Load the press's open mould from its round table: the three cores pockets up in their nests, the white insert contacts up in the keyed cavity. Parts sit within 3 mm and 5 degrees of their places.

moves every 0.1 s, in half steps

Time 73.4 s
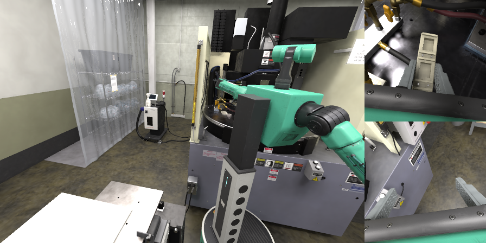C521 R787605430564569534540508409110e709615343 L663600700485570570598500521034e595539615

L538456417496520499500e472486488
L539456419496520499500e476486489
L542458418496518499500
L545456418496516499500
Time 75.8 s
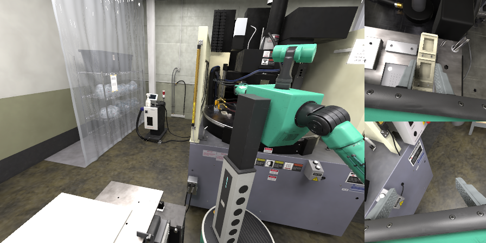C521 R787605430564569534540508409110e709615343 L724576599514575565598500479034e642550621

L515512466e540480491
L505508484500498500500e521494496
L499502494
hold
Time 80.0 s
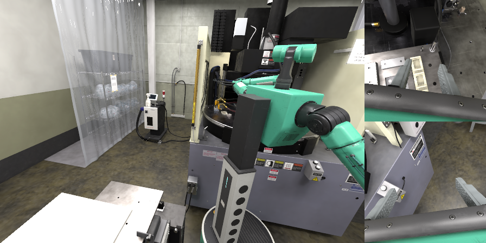C521 R777610431564569534540509409110e703617340 L728558598538574555582500443050e634540621

L503510505501530498500
L502508504500524500500
L503506502500518500500
L502504501500512500500
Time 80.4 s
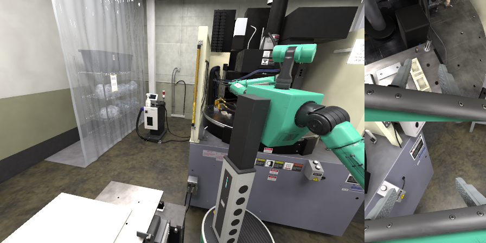C521 R777610431564569534540508409110e703617340 L729560599548574548570500429050e626543621

hold
hold
hold
B502498504
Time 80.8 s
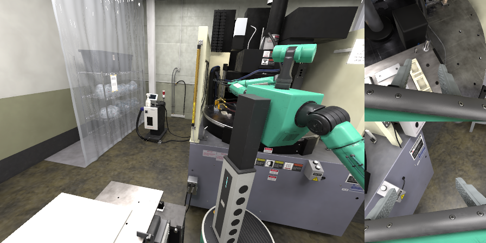C521 R777610431564569534540508409110e703617340 L729560599549574546569500427050e625543621

B506494515
B512488530
B518481544
B523476555
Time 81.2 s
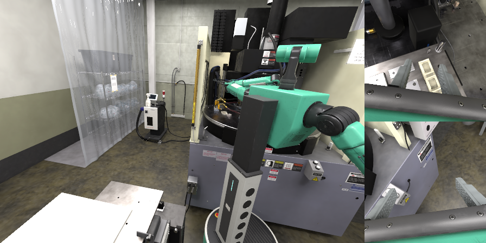C521 R786610443560569541550508414110e718617343 L720560605544574551576500435050e618543617

B527474564
B528473567
B528473568
B526475562
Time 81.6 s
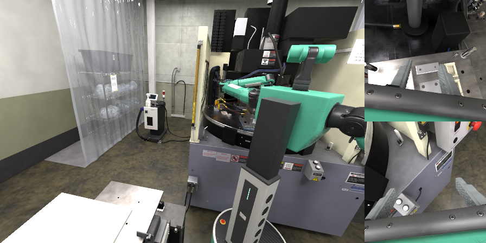C521 R802610467550569552566509425110e755617356 L704560613532574559588500452050e600543603

B522479553
B517483541
B511489527
B505495513
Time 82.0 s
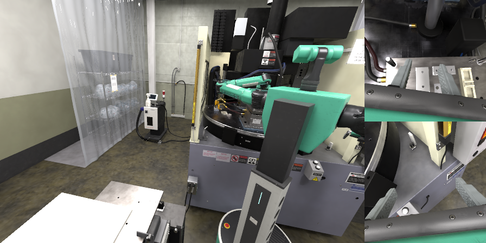C521 R807610482544569558574509433110e776617368 L694560616526574563592500462050e591543593

B502495510
B504488522
B508479539
B511472551
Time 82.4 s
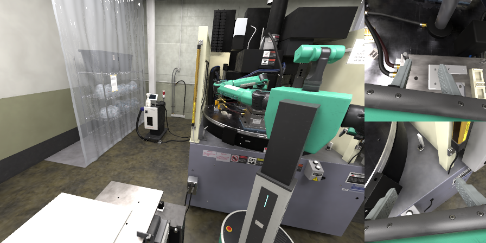C521 R808609491539569561580508440110e786617374 L684560615520574565595500470050e585543585

B514467559
B516464566
B516464567
B514466564
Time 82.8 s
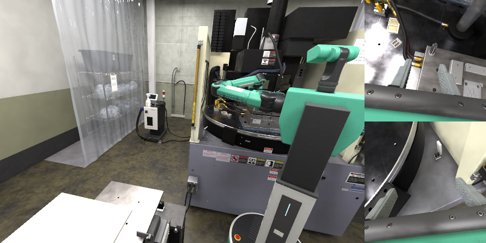C521 R813610512526569568590509457110e812617393 L666560609507574567599500490050e574543561

B512470556
B510476545
B507484530
B503492514
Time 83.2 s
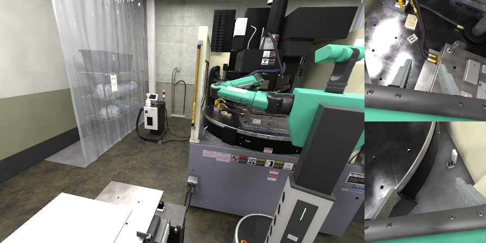C521 R812610525517569570594509468110e828617409 L655560603499574568600500502050e569543542

hold
hold
hold
hold
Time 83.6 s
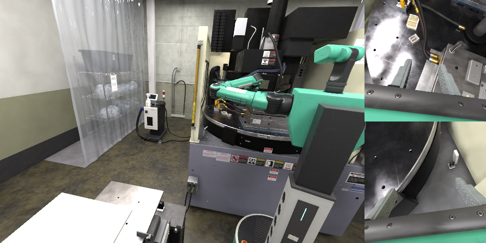C521 R811610526518569570594508468110e829617410 L654560603499574568600500502050e569543541

hold
hold
hold
hold
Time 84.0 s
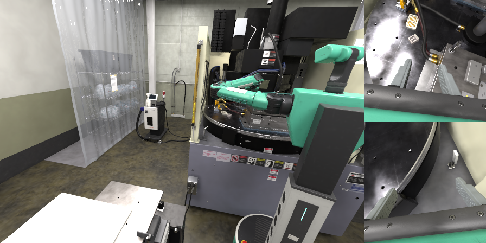C521 R812610526517569570594509468110e829617410 L655560603499574568600500502050e569543541

L494496511500504500504
L486494530500508500500
L476496555500514500500
L469500578500520500500
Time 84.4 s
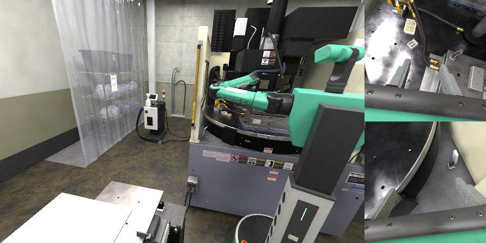C521 R812610525517569570594509468110e829617410 L651560613504574567600500494054e567544540

L463508591500524500500
L464518594501528498500
L465532589501530498500
L467546584502530501500
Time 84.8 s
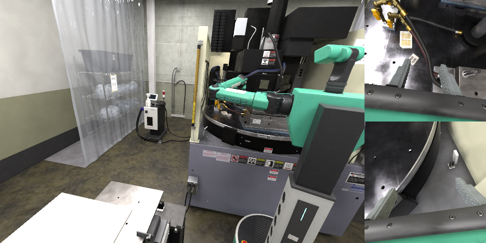C521 R812610526518569570594508468110e829617410 L643566634518574564596500473054e566546538

L470562573502530501500
L476576563501532498500
L481588549501532498500
L486594537502530501500
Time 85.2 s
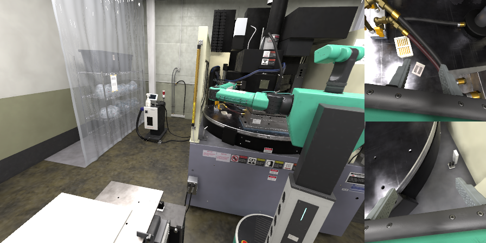C521 R811610526518569570594508468110e829617410 L638584647533574558587500451054e566548539

L490600525502528501500
L495600516500528500500e512510517
L498592506500524500500e513508518
L502580501500518500500
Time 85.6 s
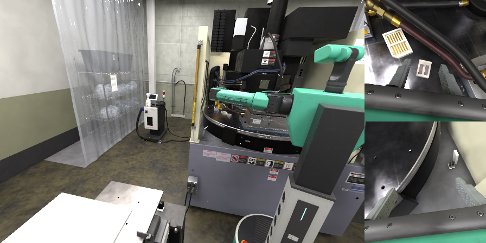C521 R811610526518569570594508468110e829617410 L637606651544575551576500435054e569551542

L501556498500512500500
L501530496500508500500
L501512496
hold
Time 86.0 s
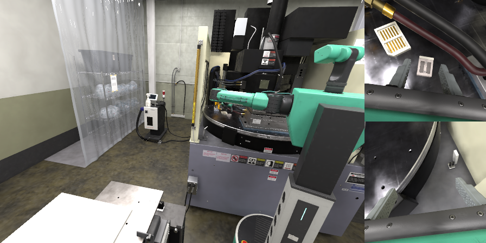C521 R811610526518569570594508468110e829617410 L637612652546574548572500431054e570552543

hold
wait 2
L505508497
L511520499
L514532501502500501500
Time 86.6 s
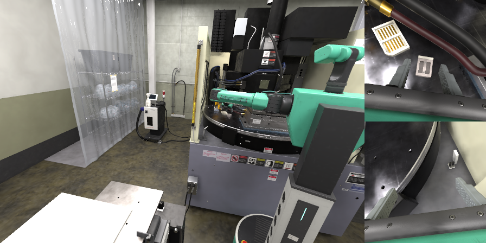C521 R811610526518569570594508468110e829617410 L638615652546575548573500431054e571553544

L513540506
L511540506
L511534506
L506522502
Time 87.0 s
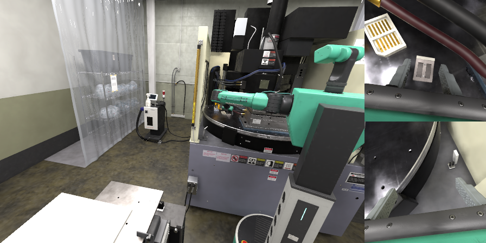C521 R812610526518569570594508468110e829617410 L641624654546574549573500431054e574556547

L506512499
hold
L500498497
hold
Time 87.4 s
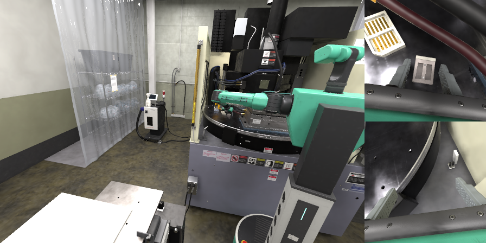C521 R812610526518569570594508468110e829617410 L641626654546574549573500431054e575556548

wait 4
L501496496
hold
hold
hold
L501496498501500498460
L501496498501500498460
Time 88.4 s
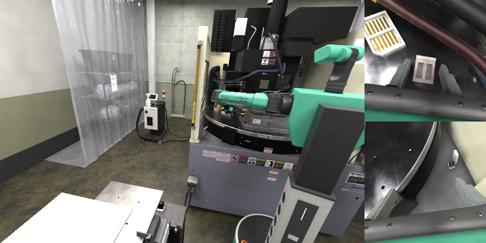C521 R812610526518569570594508468110e829617410 L641626654546574549573500431054e575556548

L500496497500500500460
L501498496500500500464
hold
hold
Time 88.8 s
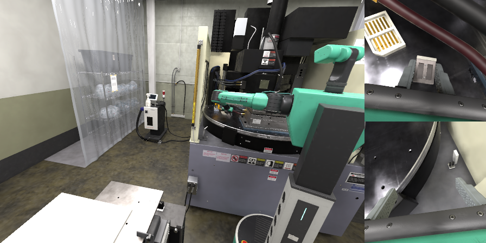C521 R811610526518569570594508468110e829617410 L641626654546574549573500431035e575556548

L500488497
L500474497
L496448492499498502500
L485424480499494502500
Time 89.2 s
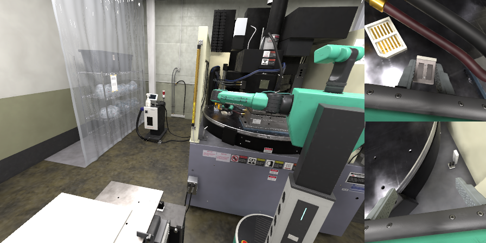C521 R812610526518569570594508468110e829617410 L640618653545575549574500432035e573555546

L485406468499490502500
L495400455498488503500
L508404445496486502500
L517412437496484502500
